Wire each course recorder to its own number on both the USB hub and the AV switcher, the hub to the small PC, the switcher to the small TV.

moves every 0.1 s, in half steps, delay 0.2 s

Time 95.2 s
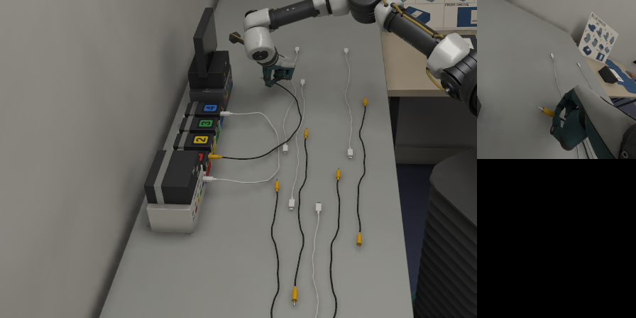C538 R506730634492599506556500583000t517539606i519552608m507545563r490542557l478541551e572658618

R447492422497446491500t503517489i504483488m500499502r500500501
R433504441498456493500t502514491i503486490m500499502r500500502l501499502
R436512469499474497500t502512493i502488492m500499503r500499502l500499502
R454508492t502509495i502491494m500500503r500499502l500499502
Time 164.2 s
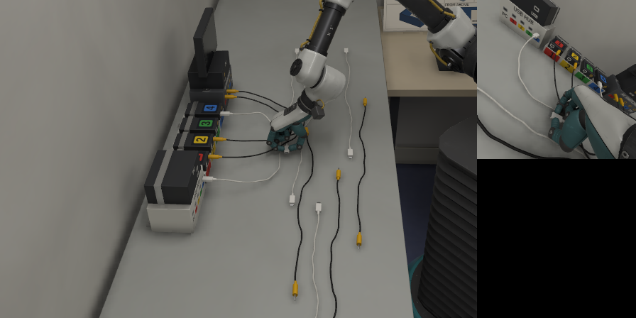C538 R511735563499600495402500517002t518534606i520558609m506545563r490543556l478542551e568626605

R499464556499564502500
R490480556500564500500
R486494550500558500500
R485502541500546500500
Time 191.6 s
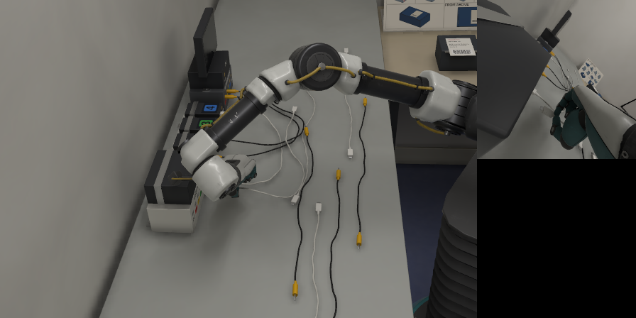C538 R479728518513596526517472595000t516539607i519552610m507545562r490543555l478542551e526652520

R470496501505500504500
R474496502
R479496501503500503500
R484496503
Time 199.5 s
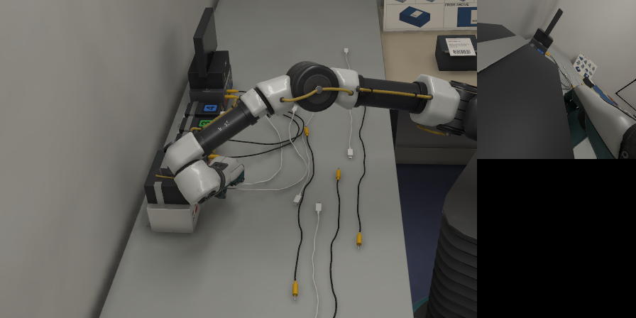C538 R470729518509595530534469589000t514540607i519553610m507545563r490544556l478542550e524660513

hold
hold
hold
R502494501
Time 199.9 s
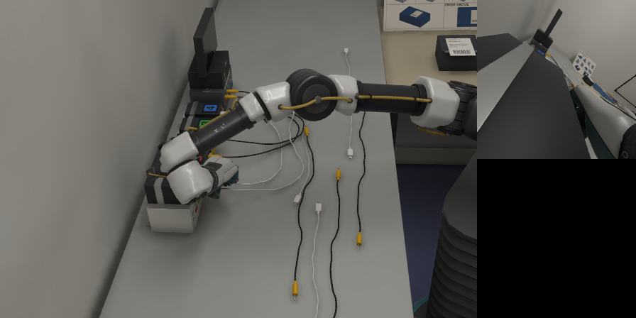C538 R469729518508595530534469589000t514540607i519553610m507545563r490544556l478542550e524662512

R499494502
R499496502
R499496502
R499496502
R499496502
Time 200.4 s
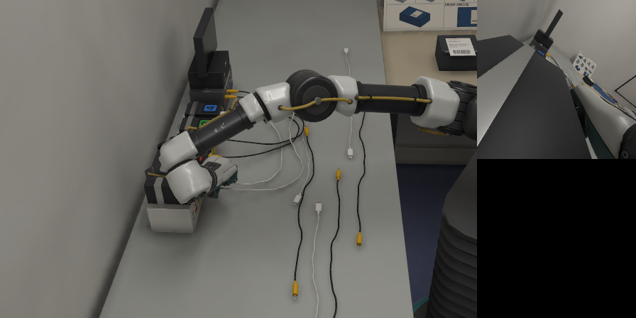C538 R468729519508595530534469589000t514540607i519553610m507545563r490544556l478542550e524662511

R499496502t506518488i504481486
R497496501t507521485i505479482
Rt508524483i506477480
Rt508526480i506475477
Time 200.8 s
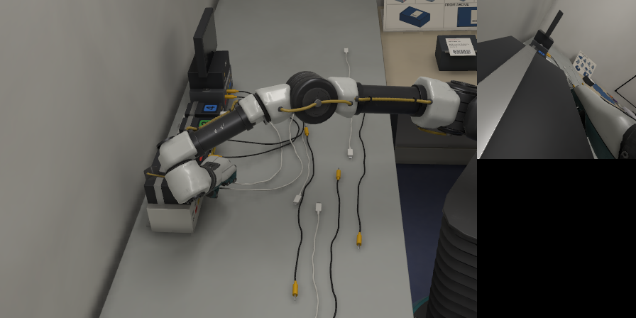C538 R467729519508595530534469589000t514540607i519553610m507545563r490544556l478542550e523663511

Rt509528477i507473474
Rt510530473i508471470
hold
R499496502499494497500
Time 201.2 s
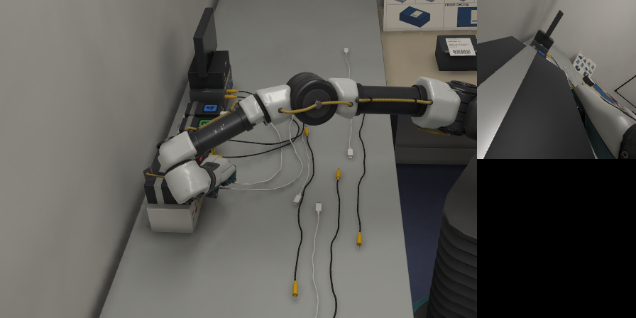C538 R467729519508595530534469589000t514541607i519553610m507545563r490544556l478542550e523664511

R499496502498482493500
R499494504499472491500
R499494504499468491500
R497496501498474493500
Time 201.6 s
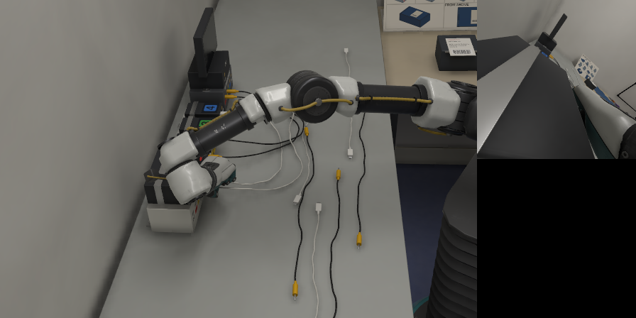C538 R467729519509595530521469593000t514542607i519554609m507545563r490544556l478542550e524661512

R498496499499486496500
hold
hold
hold
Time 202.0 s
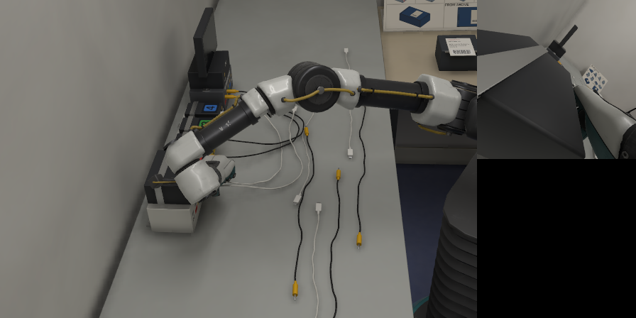C538 R467729519509595531512468594000t514542607i519555609m507545563r490544556l478542550e525658513

R496496499
R492498499
R490498499
R490498497
R490498497
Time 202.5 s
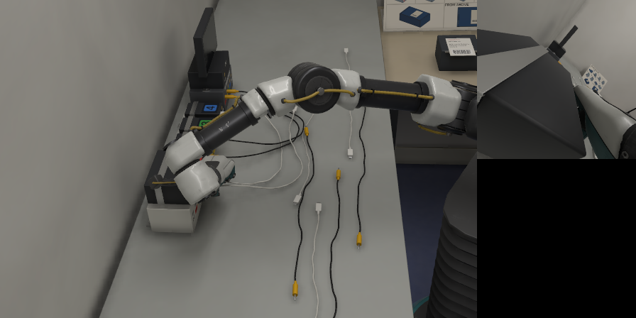C538 R467729519510595531512468594000t513543607i518555609m507545563r490544556l478542550e524659512

R488498498
R488498498
R488496498t510527475
R490498499
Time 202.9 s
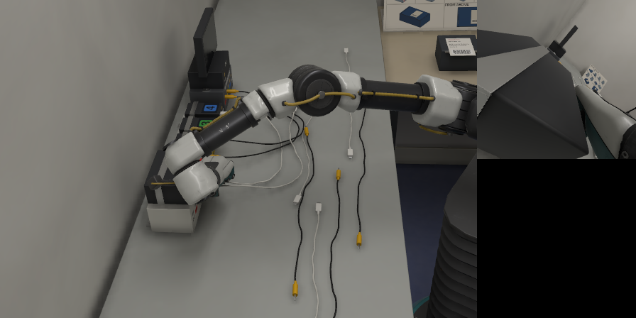C538 R466729519510595531513468594000t513543606i518556609m507545563r490544556l478542550e524660511

R490496499
R489498501
R489498501
hold
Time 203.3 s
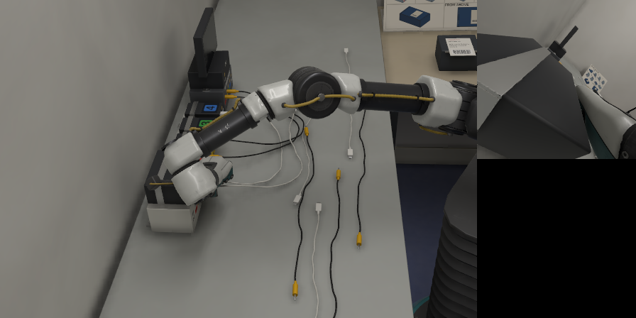C538 R466729518509595531513468594000t513543606i518556609m507545563r490544556l478542550e524661511

hold
R499498502
Rt510526476i508470473
R501496503t508519483i506475480m500499503r500498502l500499501
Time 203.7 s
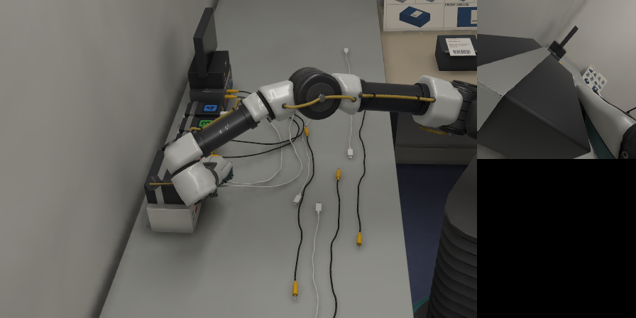C538 R466729518509595531513468594000t513543606i518556609m507545563r490544556l478542550e524661511

R504496501t505504495i502492492m499498507r500499503l501499503
Rt504490500i500505498m499499507r500498508l501497506
R504496499t504488502i499508499r500499505l501498507
Rt503488502i499509500m500500502
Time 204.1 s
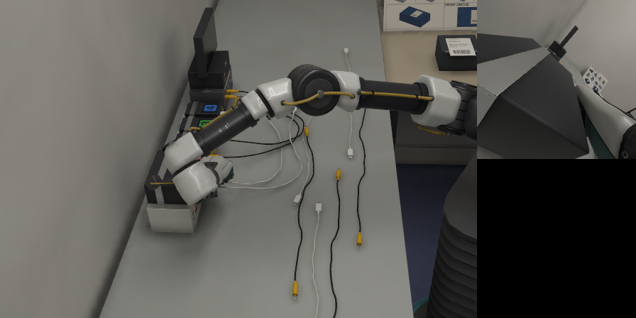C538 R466729519509595531512469594000t517538605i519557607m506543569r490541561l479539555e524659512

R508494501t501495500m500500502r500500502
R508492501t500500499i500501500m500500502l500500502
R508490501m500500502r500500502
R508484501i500498500m500500502r500500502
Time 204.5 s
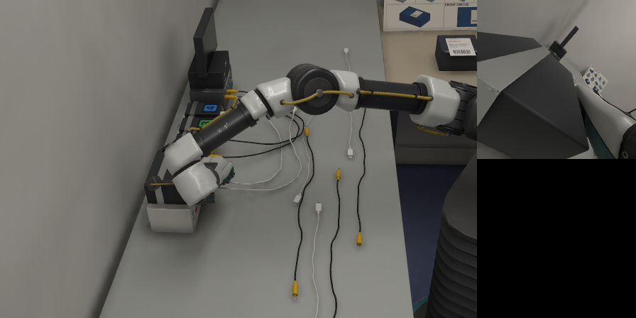C538 R466729518509595531512468594008t518530607i518564607m506543571r490541564l479539559e525658512

R510474501m500500502
R519458500r500499501
R528448498
R526460498
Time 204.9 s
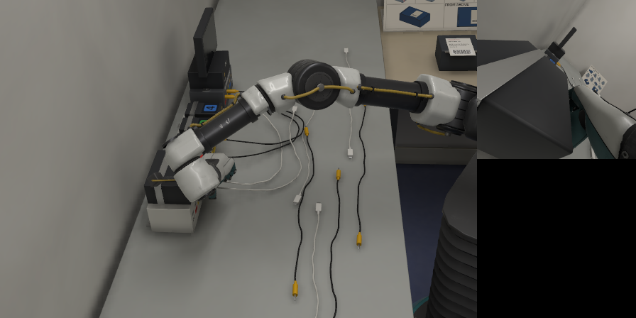C538 R468723518509595530512469594006t518531606i518563608m506543574r490541566l479539560e526655514

hold
R504496501
hold
hold
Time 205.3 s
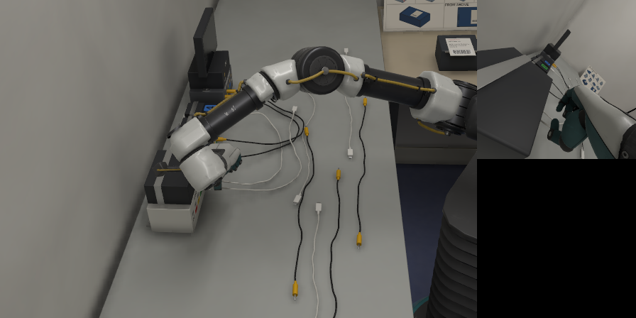C538 R471720518509595530512469594006t518531606i518563608m506543574r490540566l479539560e527651516

B499500497
B497499487
B493497472
B489495457
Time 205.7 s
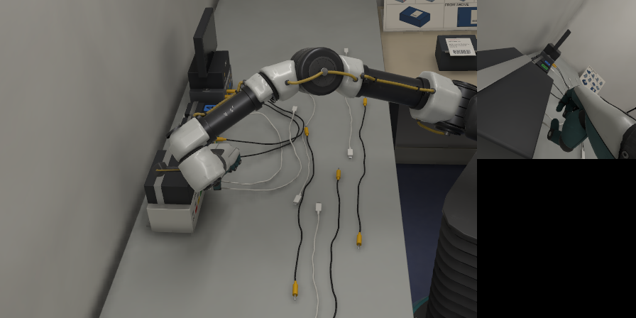C538 R471720522510595531514468594006t518531606i518563608m506543574r490540566l479539560e527651518

B486493445
B483492435
B481492428
B480492423
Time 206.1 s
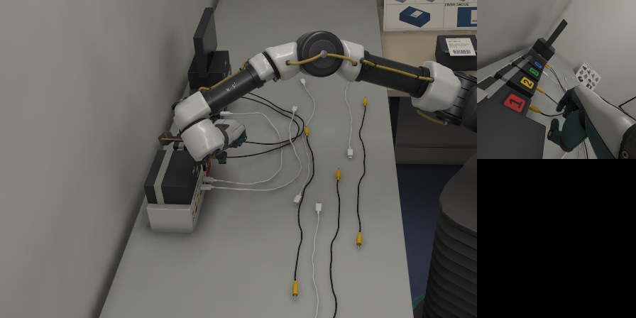C538 R477720558515595528529469590006t518531606i518563608m506543574r490540566l479539560e532651542

B480492422
B480493425
B482493431
B484494440
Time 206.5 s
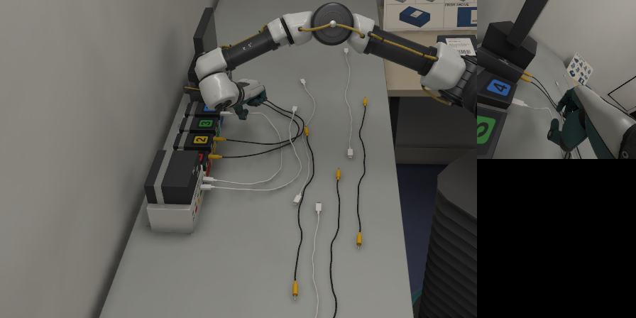C538 R495720602520595524548469582006t518531606i518563608m506543574r490540566l479539560e545651575

B487494450
B491496464
B495498478
hold
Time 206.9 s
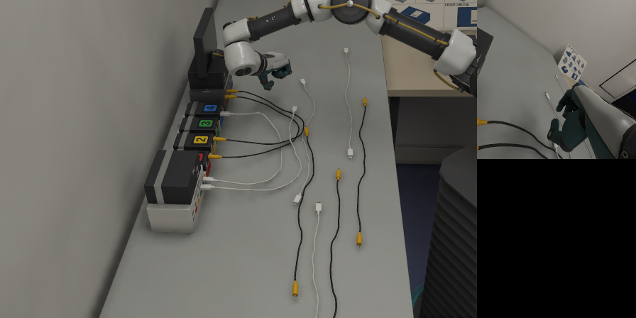C538 R510720625523595521558469575006t518531606i518563608m506543574r490540566l479539560e557651595

hold
hold
hold
R506496502
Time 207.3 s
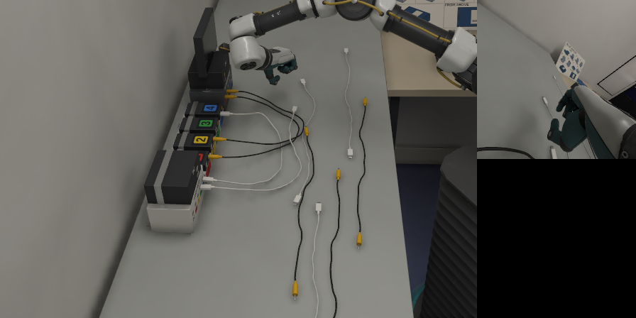C538 R511720627524595522559468574006t518531606i518563608m506543574r490540566l479539560e559651597

hold
hold
hold
R506500489497514503500t500499500i500501500
R509502478496528507500
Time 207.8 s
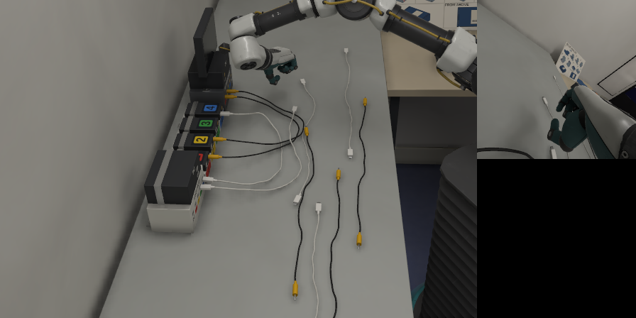C538 R512720628524595521559469574006t518531606i518563608m506543574r490540566l479539560e559651597

R513508466494544513500
R515510459493552517500
R517514455493558517500
R519514454493560517500
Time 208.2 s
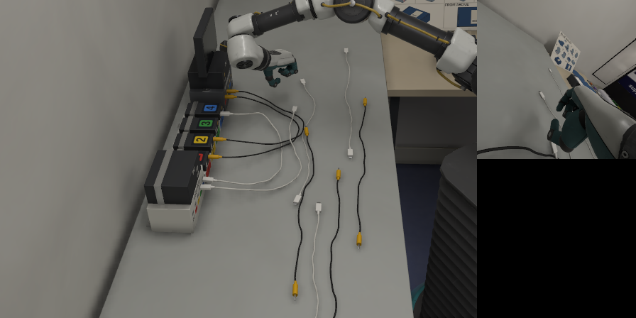C538 R513721623522597514575475561008t518531606i518564608m506543574r490540566l479539560e558654597

R519516454496560518500
R520518452498560520500
R518520451500558521500
R517524453500558519500
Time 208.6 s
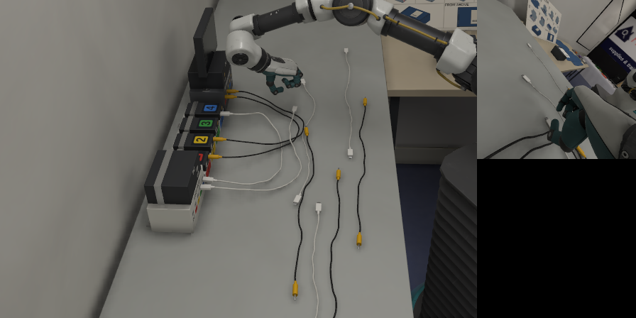C538 R515725613513599504596487526008t518531606i518564608m506543574r490540566l479539560e559655601

R515528461501548515500
R512530468501538511500
R508518482500520506500
hold
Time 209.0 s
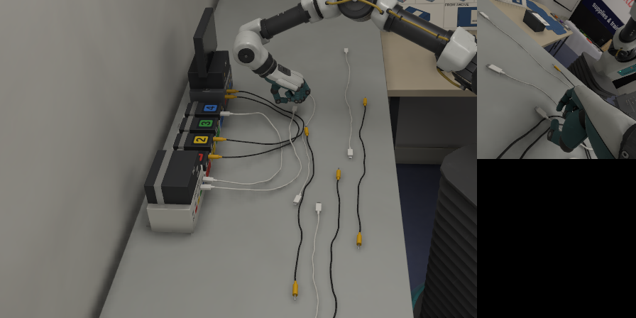C538 R517732604501600502599499488008t518531606i518564608m506543574r490540566l479539560e563655607

hold
R504496499500500500500
hold
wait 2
R507508525500502500500
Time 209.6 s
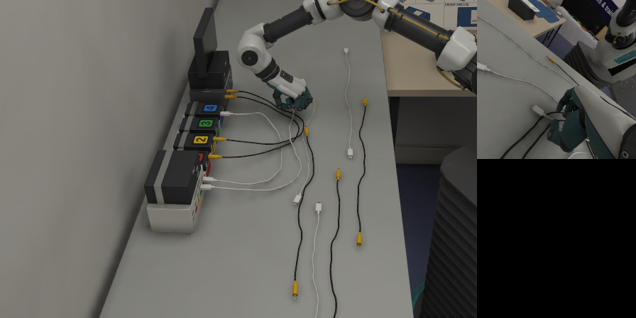C538 R518733603501600502599500485008t518531606i518564608m506543574r490540566l479539560e563656608

R511518550500506500500
R513530559500506500500
R509532543499506502500t500498500i500502500
R505522512
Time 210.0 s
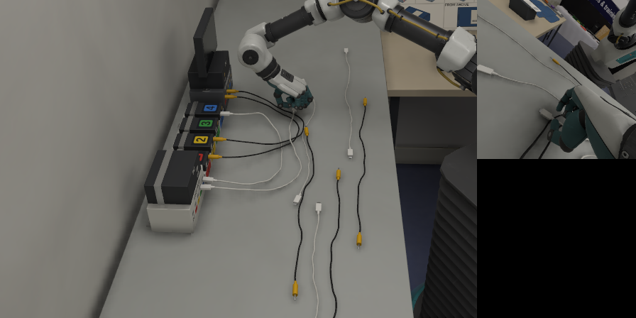C538 R519737611501600501598499482008t518531606i518564608m506543574r490540566l479539560e564659611

R502508488
R500498475
R498496472
R498496474
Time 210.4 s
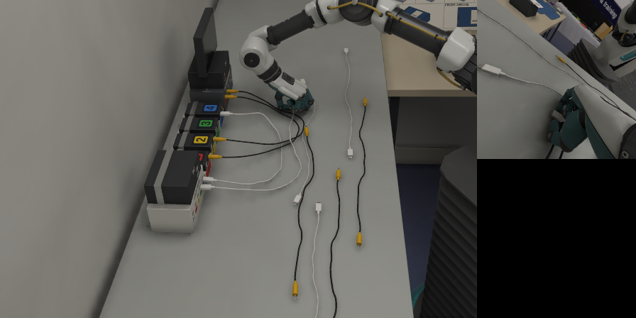C538 R519740610500600501598500480010t518529606i518566607m506543574r490540566l479539560e564661611

R499496477
R501496484
Ri499500500
hold
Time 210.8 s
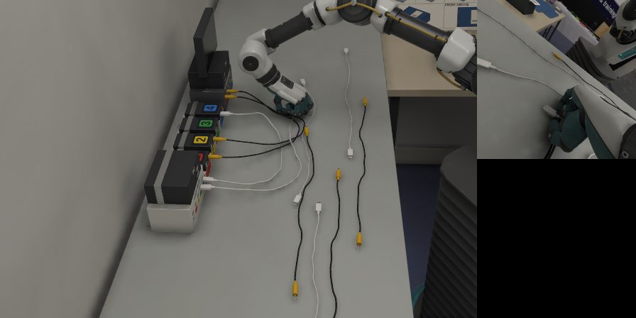C538 R518740607500600501598500480011t518529606i518566607m506543574r490540566l479539560e563660609

Rt499505500i500495500
R503498499t500505500
Rt500504500
Ri500495500
Rt500501500
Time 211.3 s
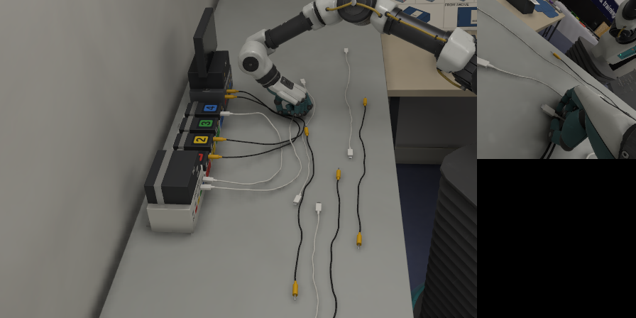C538 R518740606500600501598500480004t518533606i518562607m506543574r490540566l479539560e563660609

Rt500502500i501496500
Rt500503500i501496500
Rt500503500i501496501
Rt500503500i500496501
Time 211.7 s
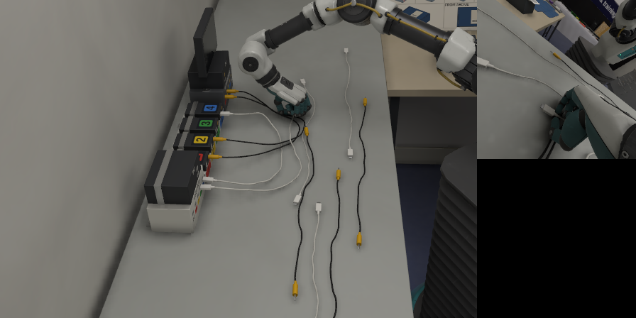C538 R518740606500600501598500480001t518535606i519557607m506543574r490540566l479539560e563660609

Rt500503500i500496500
Rt500499500i499500500
Rt500504497i501495497m500500499r500500499l500500499
Rt501508495i502491495m500500497r500500497l501500497
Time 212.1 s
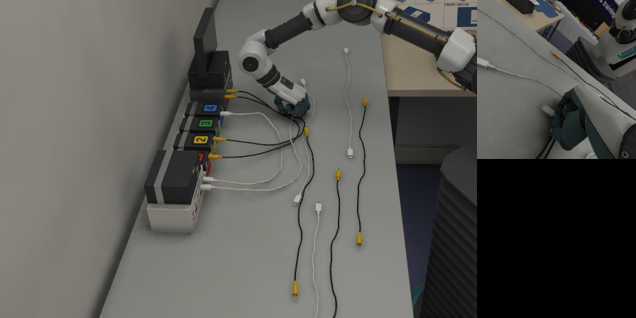C538 R518740606500600501598500480000t518537607i519554608m506543574r490540566l479539560e563660609

Rt501511494i502489494
Rm500500497r500500497l501501497
Rm500500497r500500497l501501497
Rt501509496i500492496m500500497
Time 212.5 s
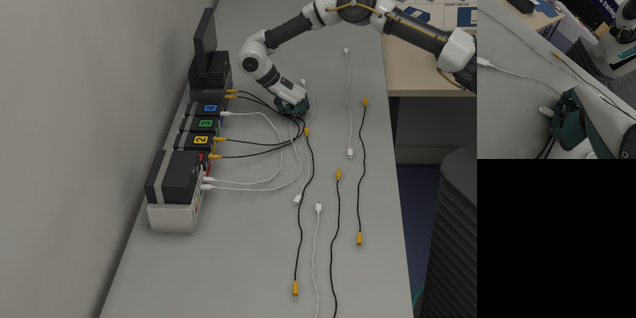C538 R518740606500600501598500480000t518538606i521552607m506543571r490540563l479539557e563660609

Rt501505498i500495498m500500497r500500497l500500498
Ri499496498m500500497l500500498
Rt500504498m500500497r500501497
Rm500501499r500501499l500501499
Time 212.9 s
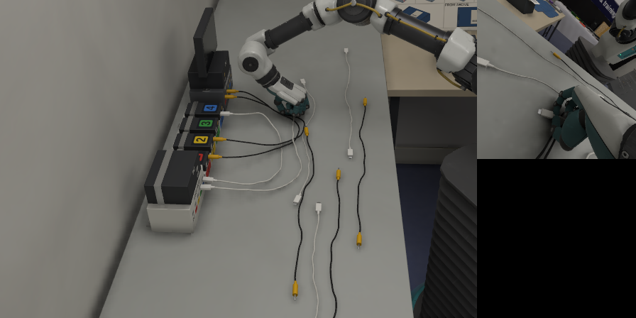C538 R518740606500600501598500480000t517538606i521552608m506543567r490540560l479540554e563660609

R504494499t501505498m500501501r499501501l500501501
R503488499t501506497i500495497m500500503r499501502l500500502
R503480499i501494496r500500503
R503472499
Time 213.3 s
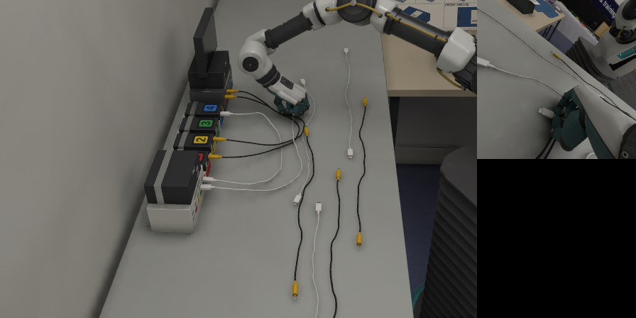C538 R518740606500600501598500480000t517537606i520552608m506544566r490541559l479541553e563659609

R504468499t501504498i500496498m500500501l501500501
R504470499i500496498m500500501
R503480499m500500502
hold
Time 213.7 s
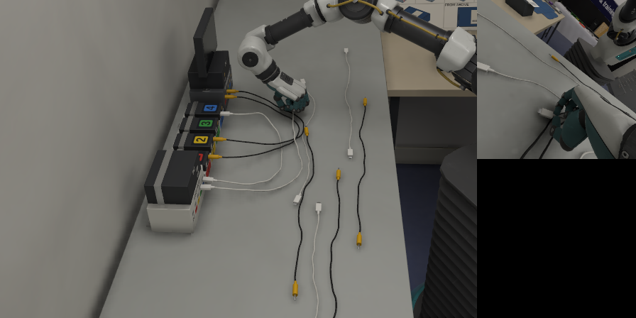C538 R518735606500600501598500480000t517537606i519552608m506543568r490541561l479540555e564657610

hold
R504496499
hold
hold
hold
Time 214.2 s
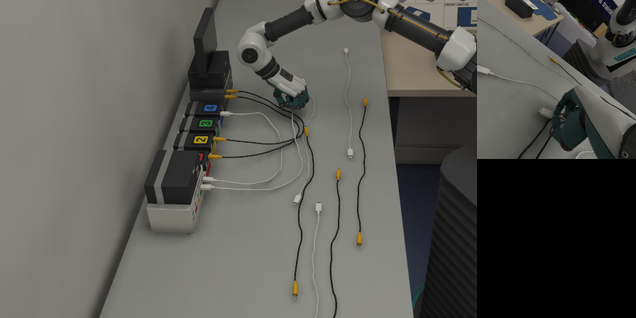C538 R518734606500600501598500480000t517537606i519552608m506544570r490541561l479540555e564657610

R499480504501490503500
R493466508501478504500
R484462516499462508500
R481470521499452510500
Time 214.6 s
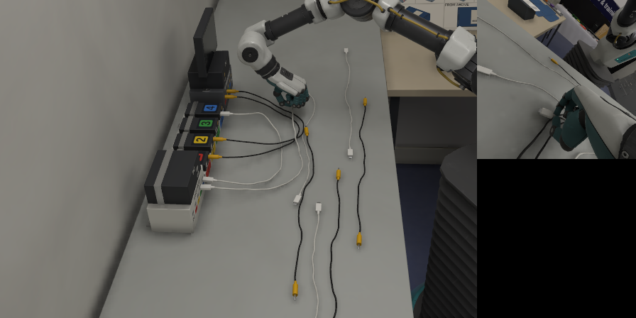C538 R517731607499600502599502487000t517537606i519552608m506544570r490541561l479540555e565656609

R477476524497448510500
R477480524497448510500
R483486522498456508500
R486490517498466508500
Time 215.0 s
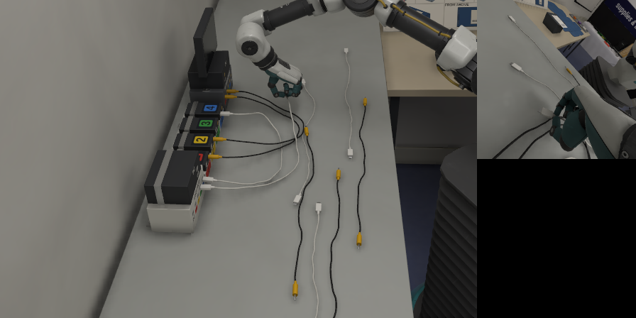C538 R511727613491600497596509525000t517537606i519552608m506544570r490541561l479540555e565652608

R493492508499480504500
hold
hold
hold
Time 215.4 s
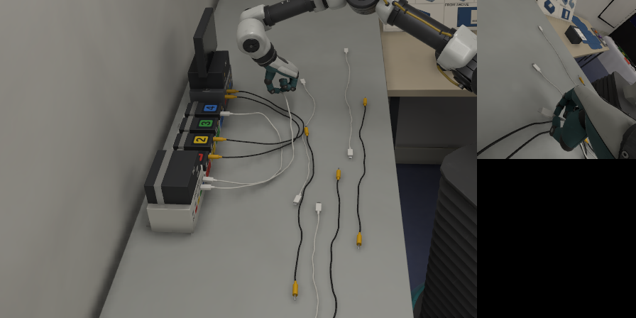C538 R509726614490599495592511536000t517537606i519552608m506544570r490541561l479540555e566651608

B502503505
B507512519
R503496497 B514524538
B519534552
